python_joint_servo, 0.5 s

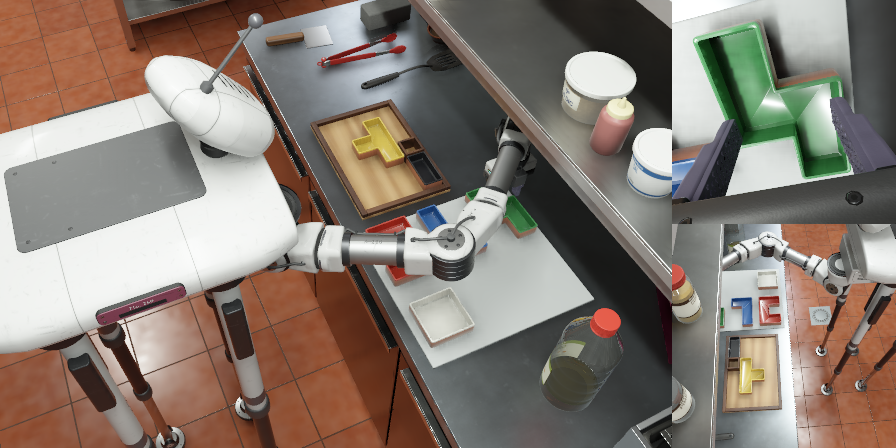R joints 39 96 -87 80 -85 95 -49, 830 15 78, -1 -1 -100, 100 1 -1, 69. Torso joints 630. Base. Camera 41 -814 1352, 24 56 -79, 92 -40 -1
arm.servo_j([0.673, 1.681, -1.518, 1.399, -1.476, 1.657, -0.852])
arm.gripper.move(0.069)
torso.move(0.630)
base.move(0.000, 0.000, 0.000)

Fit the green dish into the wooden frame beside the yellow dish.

arm.servo_j([0.708, 1.650, -1.537, 1.431, -1.500, 1.618, -0.858])
